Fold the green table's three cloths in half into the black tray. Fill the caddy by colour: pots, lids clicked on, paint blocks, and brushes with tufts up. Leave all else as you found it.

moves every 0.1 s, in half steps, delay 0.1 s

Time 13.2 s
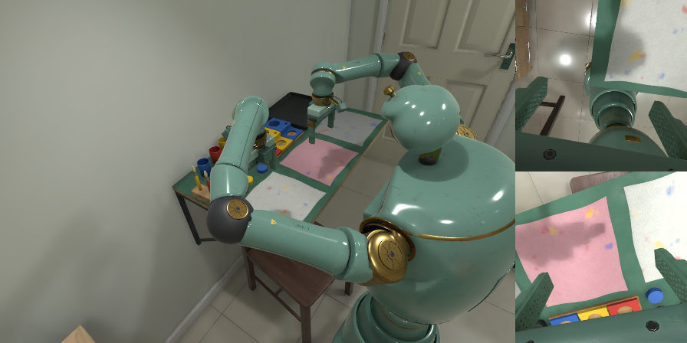C540 R540657480500600499432499426110e610609500 L485646414501600500567500574110e476605344

hold
R499504498500504500500 L501504502500504500500
R495510496500512500492 L501514504500512500492
R488520494500520500500 L500526507500520500500
R482528493500528500495 L499536508500528500487
R480534493500532500500 L498542511500532500500
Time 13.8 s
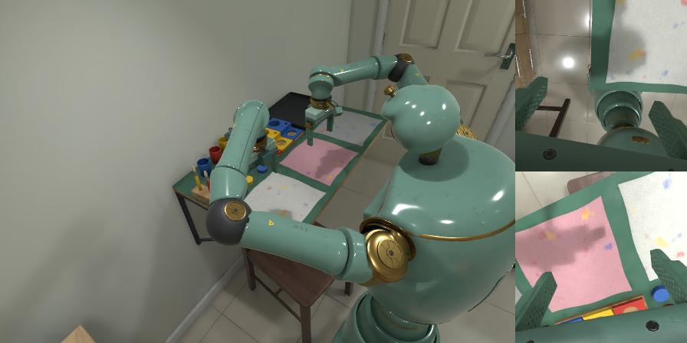C540 R538661479500600499423500437097e607611500 L485652416500600499577500564105e474609346

R480534490500534500495 L500542513500534500487
R480534490501532502500 L500542513500534500500
R481532492501532502495 L500542513501534502495
R481532492500534500500 L500540513501534502500
R481534492500534500495 L501542512500532500495
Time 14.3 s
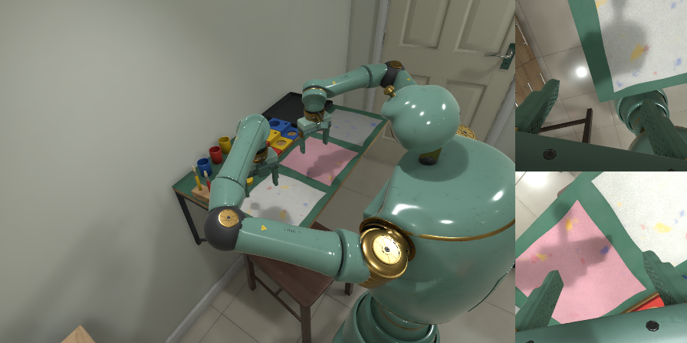C540 R532670477500600500407500464087e600616501 L485663420500600500593500536087e470619350

R481534492501532502500 L500542513500532500500
R480532490501532502495 L500542513500534500495
R480532490498534501500 L498540511500534500500
R481534492498534501495 L498542511500532500495
R480534493501532502500 L500542513501532502500
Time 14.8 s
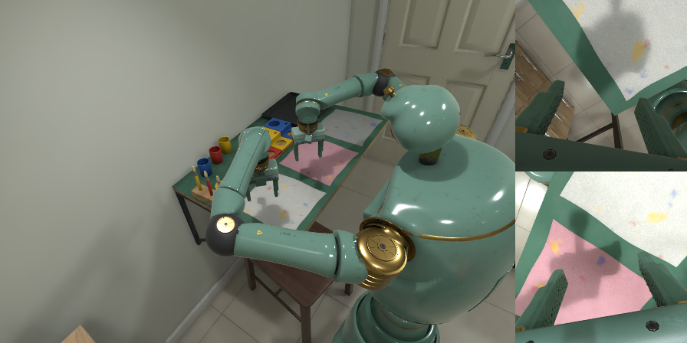C540 R527680475500600499400500495072e594623500 L484675423500600499600500505072e469630354

R481534492501532502494 L501542512501534502495e497546512
R480532490500532500500 L501542512502534499500e497550510
R481532492500534500495 L500542513500532500494e500546513
R481534492500534500500 L500542513501532502500
R480534493501532502495 L500540513501534502495
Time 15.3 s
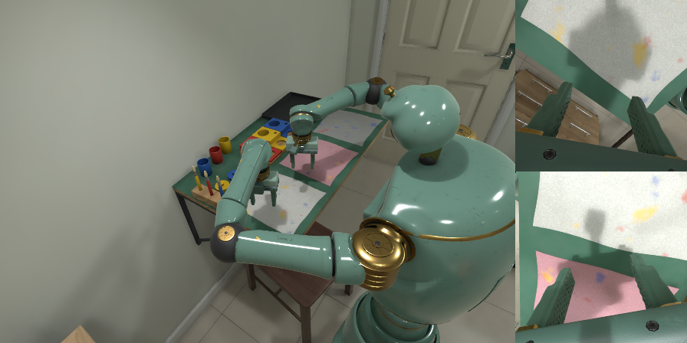C540 R521689473500600500404500527061e588629499 L484687427500600500597500474061e468642357

R480534490501532502500 L500542513500534500500
R480534490500534500496 L500542513500534500496
R481530492500532500500 L500540510500532500500
R482528493501528502500 L500536510501528502500
R488524494500522503500 L499530508501522502500
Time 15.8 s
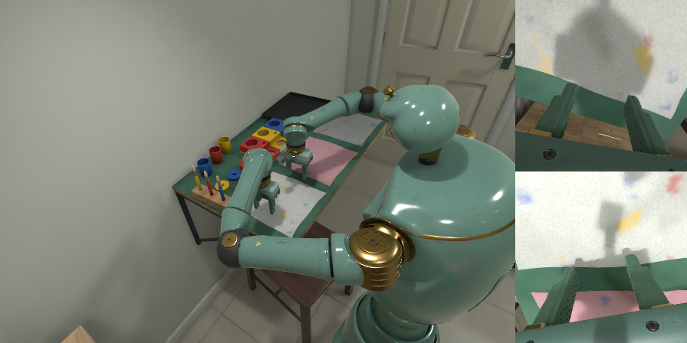C540 R516698471501600500415500552052e584635496 L484697429500600500585500448052e469650360

R491516494498518501500 L500520507500518500500
R495510496500510500500 L501512504500510500500
R499504498500504500503 L501504502500504500503
L502500499
R500498500501500502495 L502498499501500502495
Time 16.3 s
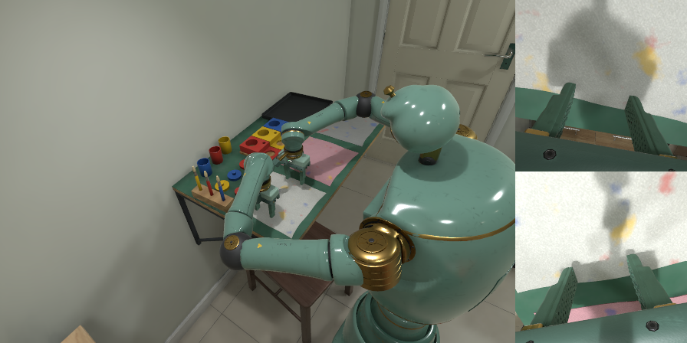C540 R514701470500600499421501561055e582638495 L484701431500600500579500439055e470655361

R500498500
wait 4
L502498499
hold
hold
hold
R502504499 L502502499
R502508499 L502508499
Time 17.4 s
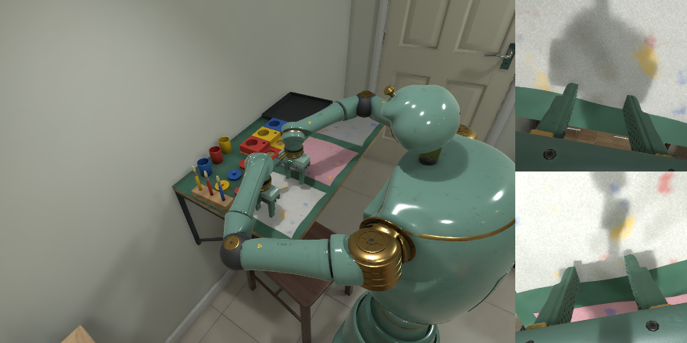C540 R514701470500600500421500561050e582638495 L484701431499600500579501439050e470655361

R500514500 L500514500
R500518500 L500518500
R502520499 L502520499
R502518499 L502520499
R502516499 L500516500
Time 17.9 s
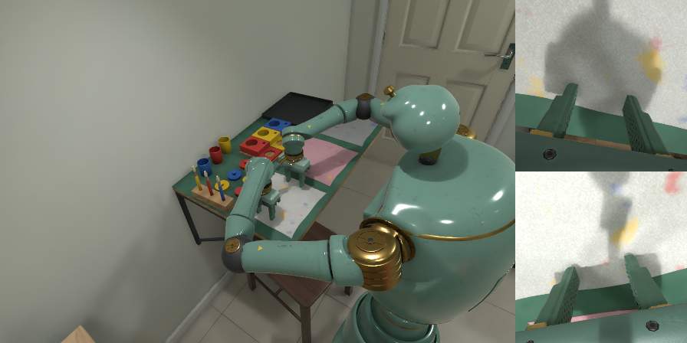C540 R514706470500600500421500561050e581641495 L484706431499600500579501439050e471658360

R500516500 L500514500
R500512500 L500512500
R502508499 L502508499
R500508500 L502508499
hold
hold
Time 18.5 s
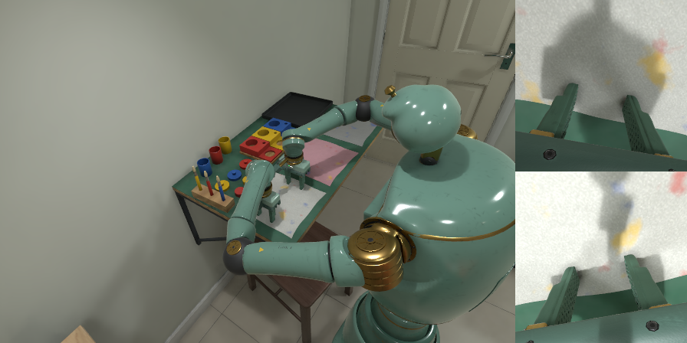C540 R514708470500600500421500561050e581642495 L484708431499600500579500439049e471660360

R500506500500500500492 L500506500502500499493
R500504500500500500490 L500502500502500499490
L498502501500500500493
R500504500500500500497
hold
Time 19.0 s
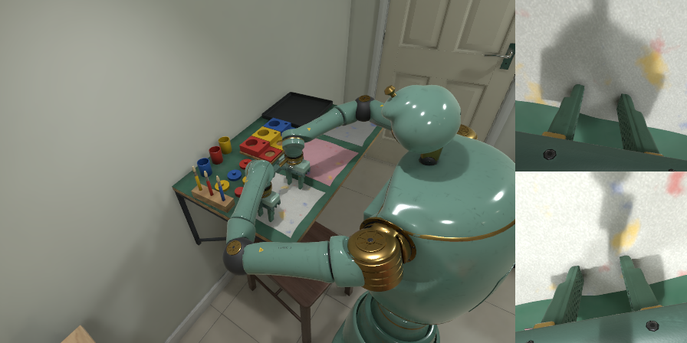C540 R514708470500600500421500561039e581642495 L484708431500600500579500439037e471660360

R500504500500500500492 L500502500501500502495
hold
hold
R500504500500500500495 L499502498500500500494
hold
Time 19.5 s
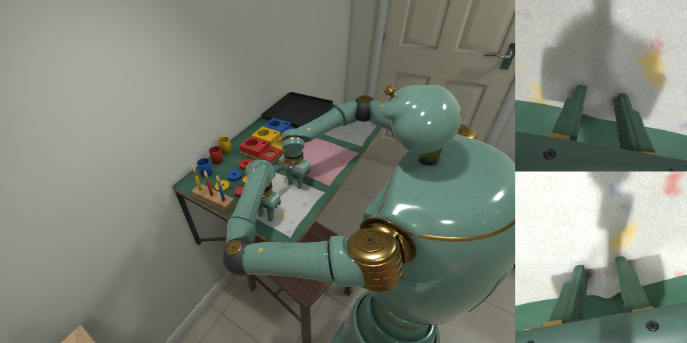C540 R514708470500600500421500561027e581642495 L484708431500600500579500439027e471660360

hold
R500504500500500500493 L498502501500500500494
hold
hold
hold
R500504500500500500494 L499502498500500500494
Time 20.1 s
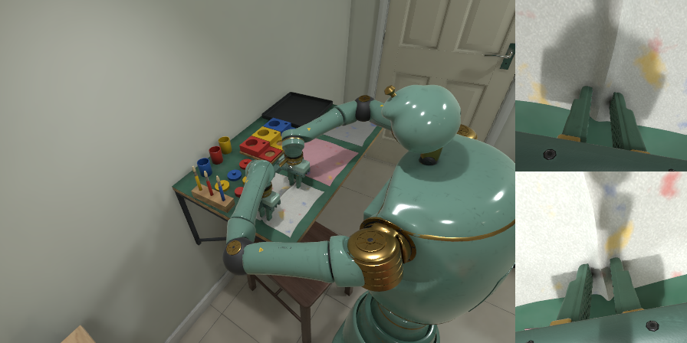C540 R514708470500600500421500561021e581642495 L484708431500600500579500439021e471660360

hold
hold
hold
R500504500500500500494 L502504499500500500494
hold
hold
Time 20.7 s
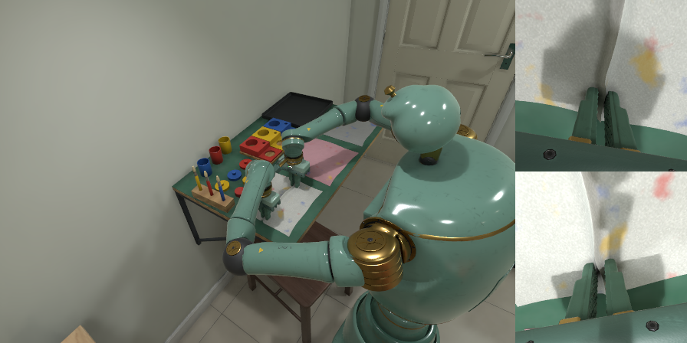C540 R514708470500600500421500561011e581642495 L484708431500600501579501439009e471660360

hold
R501504502500500500497 L500504497497500500497
R501504502500500500497
L500502500500500500505
hold
R502504499500500500495 L500502497499500498495
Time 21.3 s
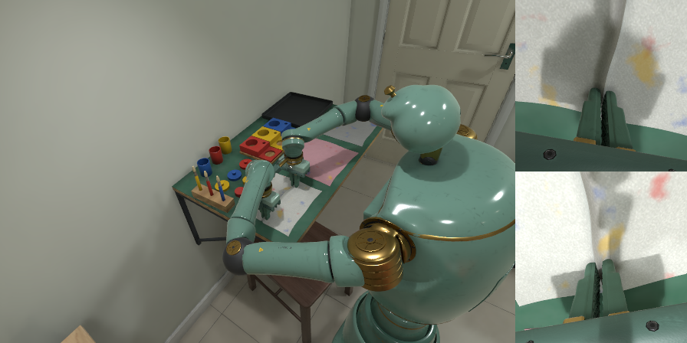C540 R514708470500600500421500561006e581642495 L484708431500600501579501439006e471660360

hold
hold
hold
L500502500
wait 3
R502494499 L499492498
R502482499 L499482498
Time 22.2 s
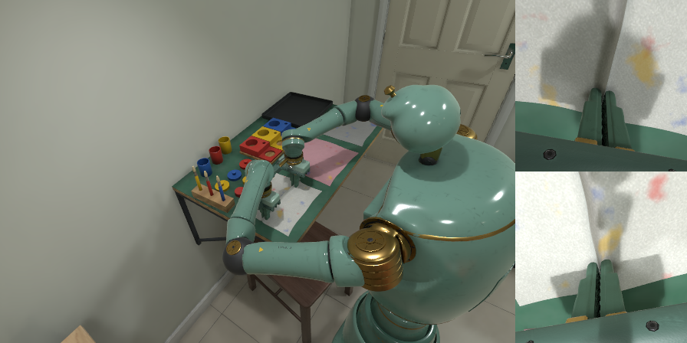C540 R514708470500600500421500561003e581642495 L484708431500600500579500439002e471660360

R502468499 L502468499
R503458500 L503458498
R503454500 L502454499e496474505
R502454499 L500454500e497476502
R500456500 L500456500
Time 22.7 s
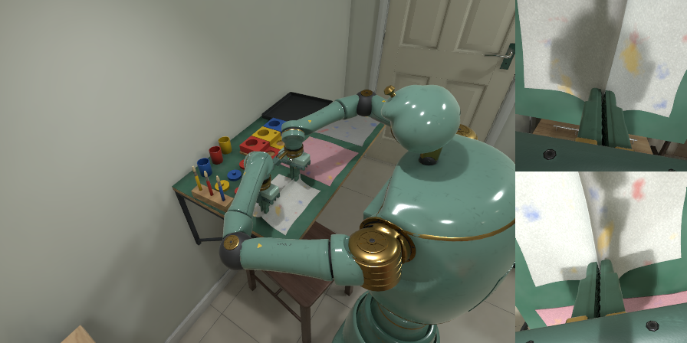C540 R514697470500600500421500561003e582635495 L484697431500600500579500439002e470653361

R500454500 L502454499
R502454499 L502456499
R502454499 L500456497
R502456499 L500454497
R502456499 L502454499
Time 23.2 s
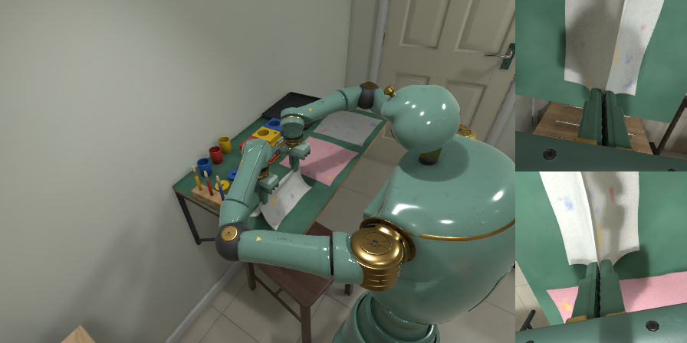C540 R514685470500600500421500561003e582628494 L484685431500600500579500439002e469644361

R502454499 L502454499
R503454500e502480496 L502454499
R500456500 L502456499
R500458500 L502456499
R502460499 L499458498
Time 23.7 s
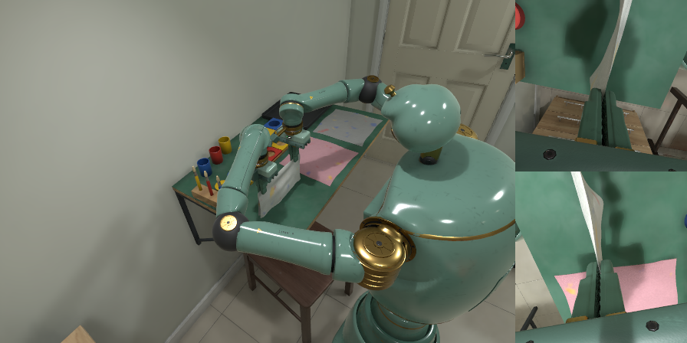C540 R514673470500600500421500561003e583622493 L484673431500600500579500439002e470634362

R502462499 L500462500
R503470500 L502472499
R503480500 L502480499
R500488500
R500496500 L499496498
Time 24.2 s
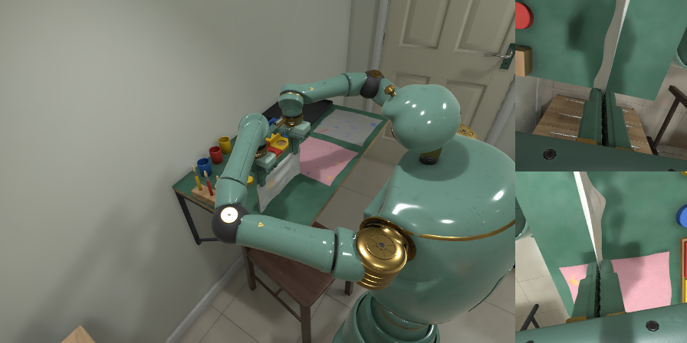C540 R514666470500600500421500561003e583618492 L484666431500600500579500439002e471629362

hold
hold
hold
hold
hold
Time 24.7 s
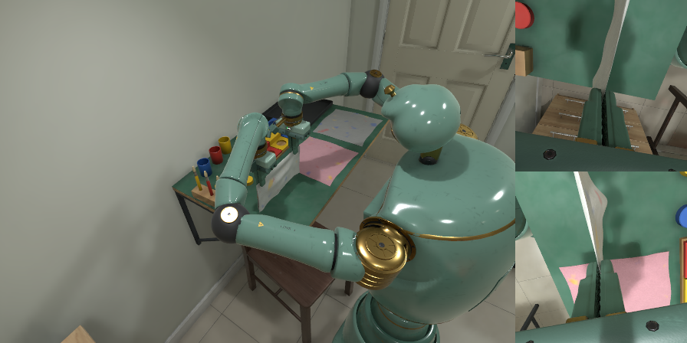C540 R514666470500600500421500561003e583617492 L484666431500600500579500439002e471629362

hold
hold
hold
hold
hold
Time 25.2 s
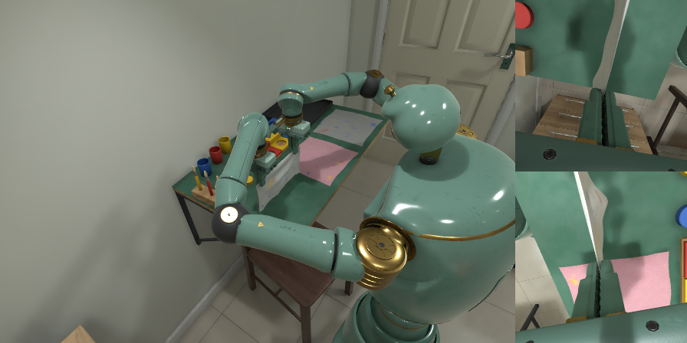C540 R514666470500600500421500561003e583617492 L484666431500600500579500439002e471629362

hold
hold
hold
B500498500
B500492500
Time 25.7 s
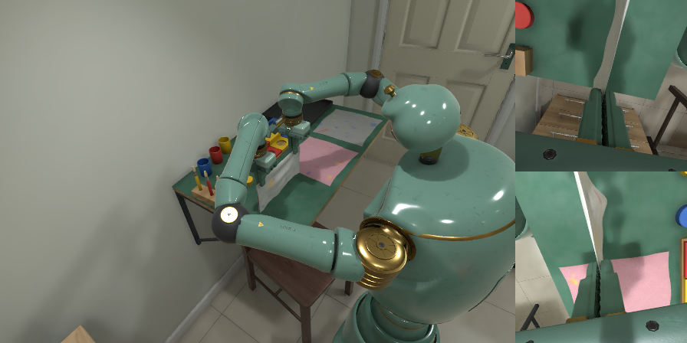C540 R514666470500600500421500561003e583617492 L484666431500600500579500439002e471629362

L503498500 B500483500
B500475500
B500468500
B501461500
B501454500
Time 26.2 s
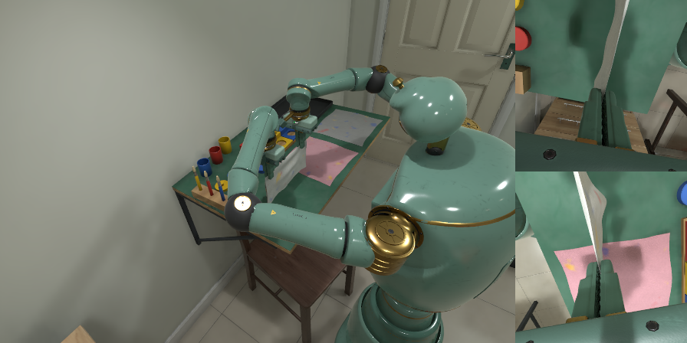C540 R524666481500600500421500561003e593617503 L494666442500600500579500439002e481629373

B500449500
B500444500
B501441500
B501438500
B500437499
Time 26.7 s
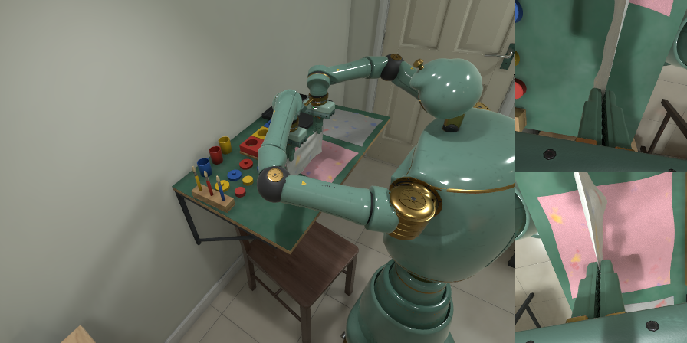C540 R544666504500600500421500561003e613617526 L514666465500600500579500439002e501629396

B500438499
B501439500
B501441500
B500445500
B500449500
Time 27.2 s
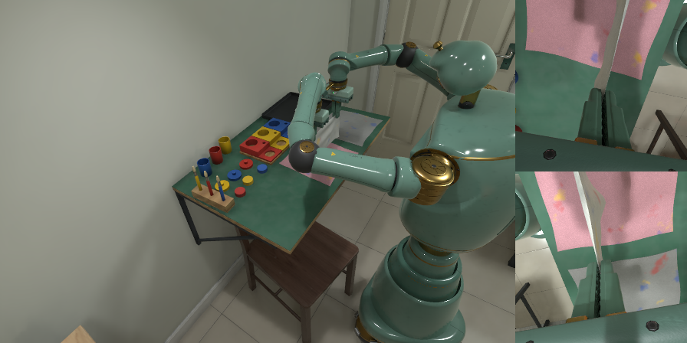C540 R566667529500600500421500561003e635617550 L536666489500600500579500439002e523629421

B500455500
B500461500
B501468500
B501476500
B500485500
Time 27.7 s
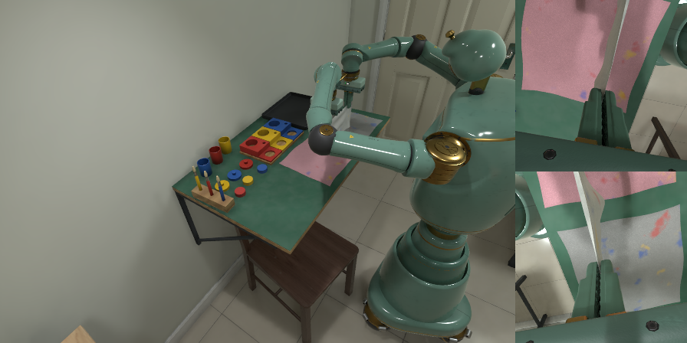C540 R579666544500600500421500561003e648617565 L549666504500600500579500439002e536629435

R499498496 B500493500
B501497500
B503496501
B507492502
B510488503
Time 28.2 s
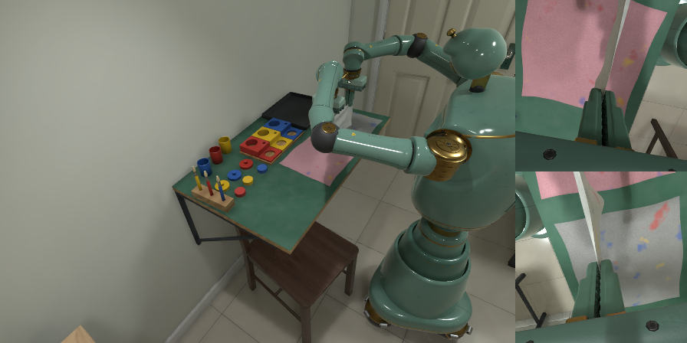C540 R580666546500600500421500561003e649617568 L550666507500600500579500439002e537629439

L502500503498500501500 B512485504
B515482504
B518479505
B519476506
B521474506
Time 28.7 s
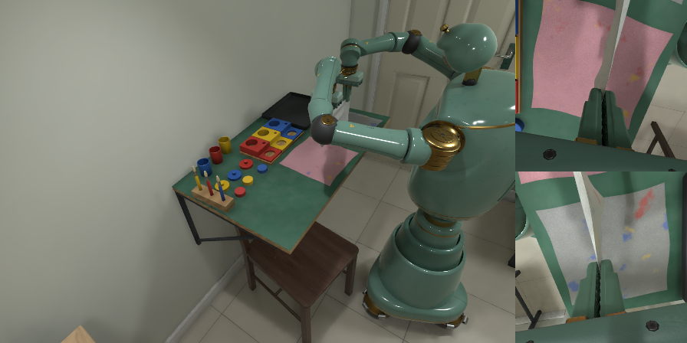C540 R579666559500600500420500560003e648617581 L550666518500600500580500440002e538629450

B522473507
B523472507
B524471507
B524471507
B524471507
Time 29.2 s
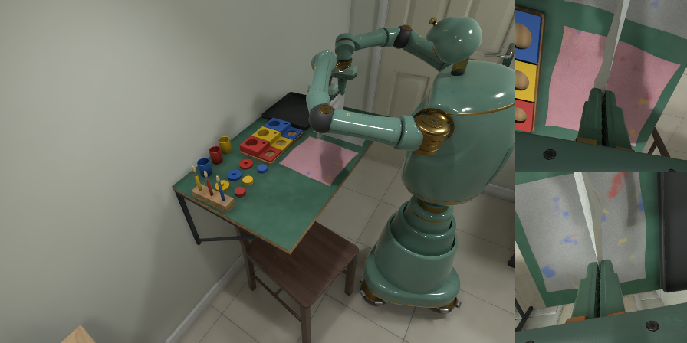C540 R577666576500600500418500558003e645617601 L549666535500600500582500442002e539629466

B523472507
B521474507
B520476506
B518478505
B516480504
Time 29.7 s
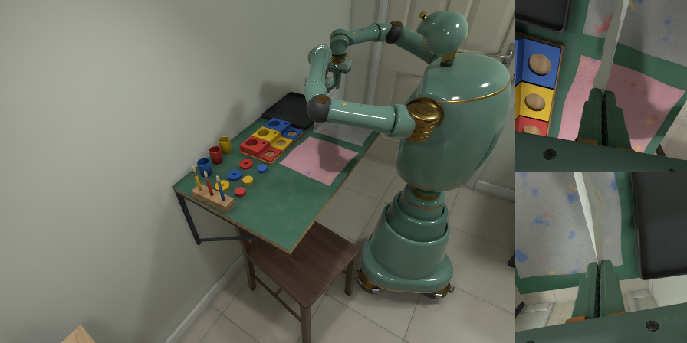C540 R575666592500600500417500556003e642617618 L548666550500600500583500444002e539629481

B513483504
B510487503
B507491502
B505495502
hold
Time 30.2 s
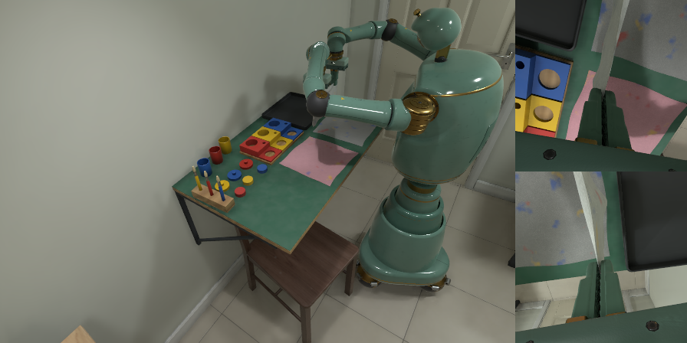C540 R574666599500600500416500555003e641617626 L547666557500600500584500445002e540629488

hold
hold
hold
hold
hold
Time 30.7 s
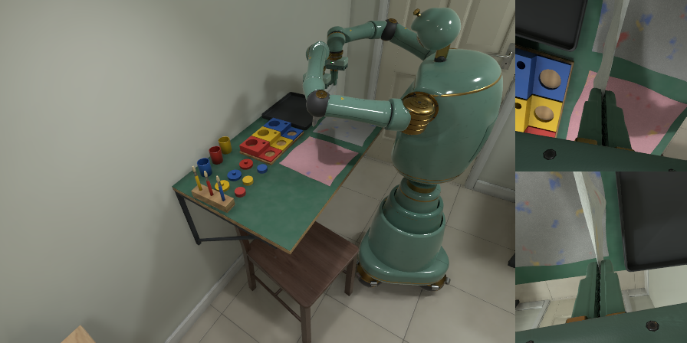C540 R574666599500600500416500555003e641617626 L547666557500600500584500445002e539629488

hold
hold
hold
hold
hold
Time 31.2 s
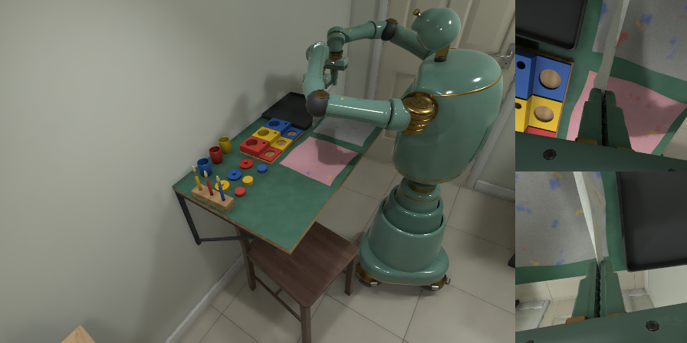C540 R574666599500600500416500555003e641617626 L547666557500600500584500445002e539629488

hold
hold
R496498511502500503500 L493498510502500503500
R489498521505502506500 L484500525505502506500
R481500535508504511500 L473500541508504511500
R475500547511506514500 L466500551509506516500
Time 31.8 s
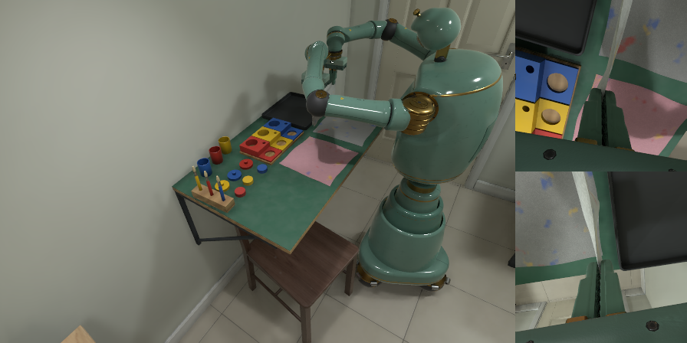C540 R572666603496600503417495556003e642617626 L544666562496600503583505444002e540630491

R470500550511506517500 L462500556511506517500
R469500549511504517500 L460500556512504516500
R465500547512504516500 L457500553512504516500
R462500546512504516500 L456500551513506517500
R461500545512504516500 L455502550513504517500
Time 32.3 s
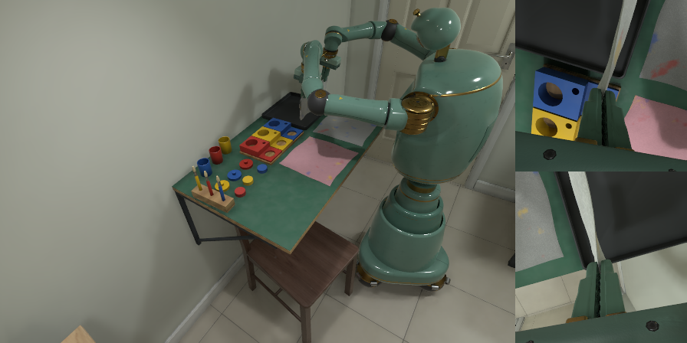C540 R563667617482597514422477558003e642619628 L532667577483598513578522441002e543635501

R458500544511502517500 L455502550513502517500e511532532
R454504545513500517500 L452502549515502519500
R452506546513500517500 L452504549515500519500
R451506548513500517500 L452506549515500519500
R451508548513500517500 L452508549515500519500
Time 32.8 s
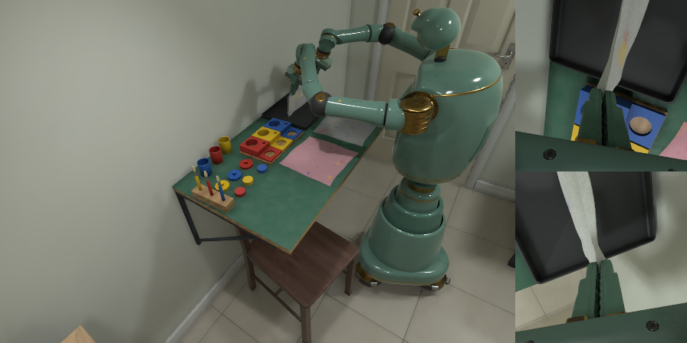C540 R550668630468592525427460555003e639623627 L520668590469592524573540444002e546642510

R450510546513500517500 L452510546513500517500
R450512543512500519500 L453510544513500517500
R453516541509500516500 L454512542512500516500
R455520537510500513500 L457516540511500514500
R459524532507500510500 L460522533508500511500
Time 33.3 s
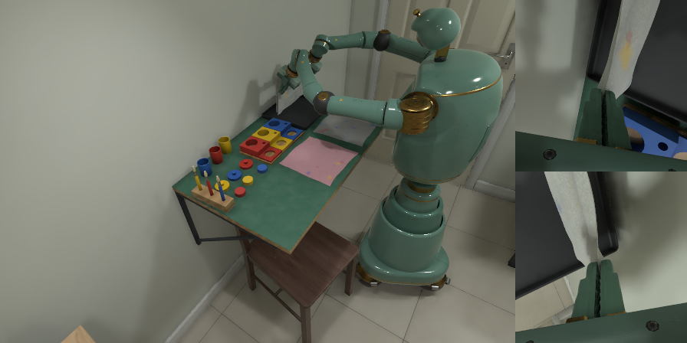C540 R538673642457584533434445551003e634630623 L507673602457584533567554449002e551644517

R463526523505498506500 L464526525506500508500
R472522516504500505500 L472522519505500506500
R480516510504500505500 L481514515
R491508504 L490506507
hold
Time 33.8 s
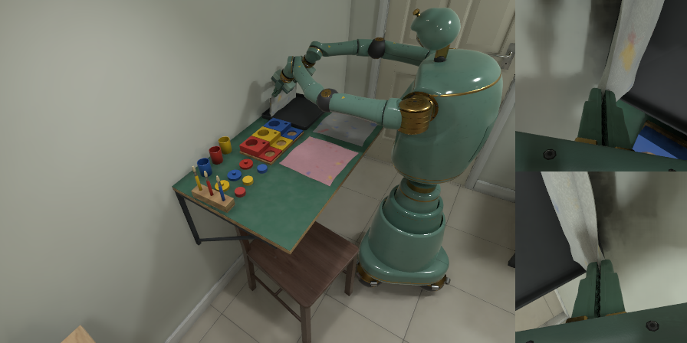C540 R531678647454581536435442549003e629635618 L500678607454581535565558450002e554645522

hold
hold
hold
R500498500
L503498500501500502500
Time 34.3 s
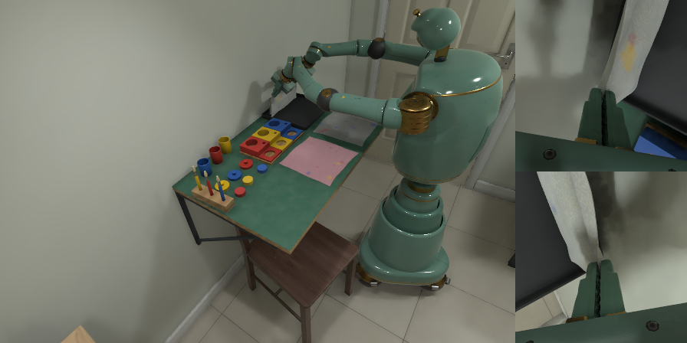C540 R531678647453581536436441549003e628635618 L500678607454581535564558451002e555645522

hold
hold
hold
hold
hold
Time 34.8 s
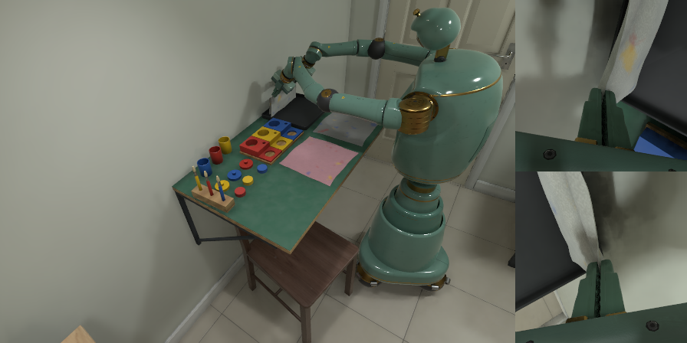C540 R531678647453581536436441549003e628635618 L501678607453581536564559451002e554645522

hold
hold
hold
R505504496 L505504496
R508510494 L508512494
R513518490 L512518489
